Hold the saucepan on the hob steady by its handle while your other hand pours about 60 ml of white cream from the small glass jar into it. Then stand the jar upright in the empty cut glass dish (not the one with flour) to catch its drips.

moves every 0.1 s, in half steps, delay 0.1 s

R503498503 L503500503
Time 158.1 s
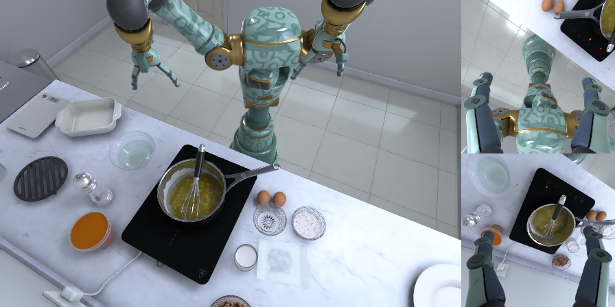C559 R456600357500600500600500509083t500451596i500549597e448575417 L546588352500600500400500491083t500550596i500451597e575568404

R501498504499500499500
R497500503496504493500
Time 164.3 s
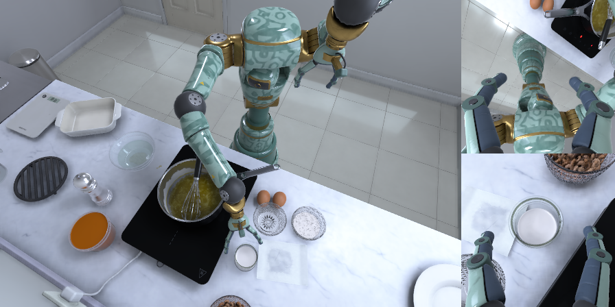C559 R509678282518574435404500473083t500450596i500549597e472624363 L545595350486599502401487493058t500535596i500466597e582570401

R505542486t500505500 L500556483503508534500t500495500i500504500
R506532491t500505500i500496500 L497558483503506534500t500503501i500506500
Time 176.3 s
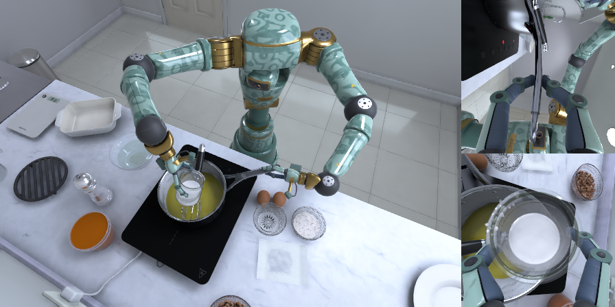C559 R474644313543580458481463409057t500463596i500531597e434616391 L525659332406512531486401497001t500506597i500494596e596638373

hold
R503496503
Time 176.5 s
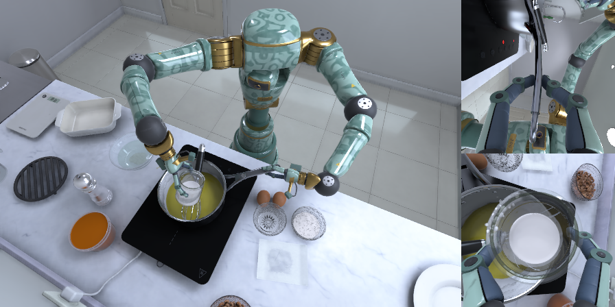C559 R474644313543580458481463409057t500463596i500531597e434616391 L525659332406512531486401497001t500506597i500494596e596638373

R506496503 Lt500485492i500519488
R514498503501500499500 Lt500495498i500507497
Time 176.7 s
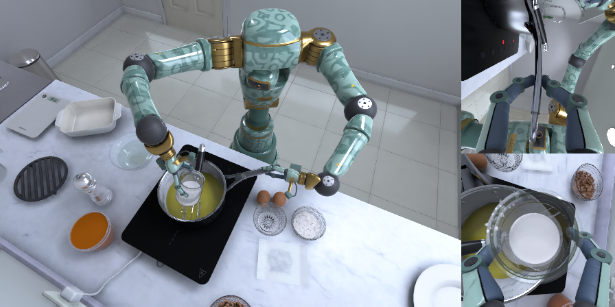C559 R474644313543580458481463409057t500463596i500531597e434616391 L525659332406512531486401497001t500506597i500494596e596638373

R528500500503500497500 Lt500501500i500499500
R551500497506500494500 Lt500503500i500497500
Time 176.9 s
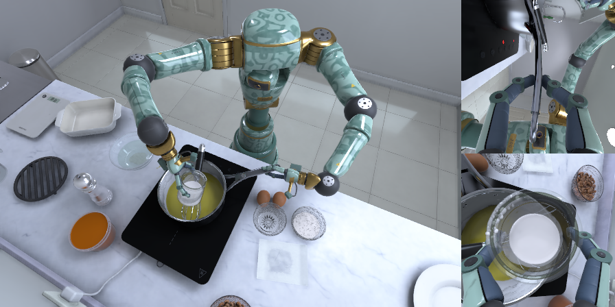C559 R476645313543580459480464409057t500463596i500531597e434616391 L525659332406512531486401497003t500507597i500493597e596638373

R573500493510500490500e533484463 L503498503t500505500i500495500
R595502492513500490500 L510496501t500516499i500484500
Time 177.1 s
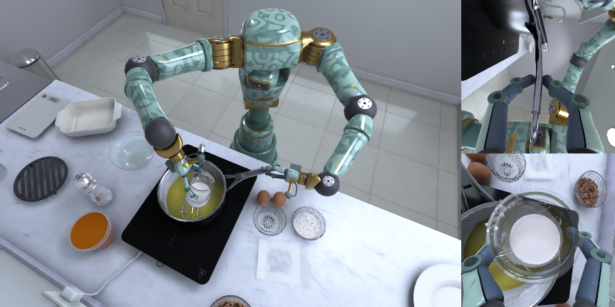C559 R482645312546580461480467408057t500463596i500531597e436615388 L525659332406512531486401497006t500509597i500492597e596638373

R607504490514500489500 L521496498t500526499i500474500
R610504490515500487500 L538496492t500531499i500466500
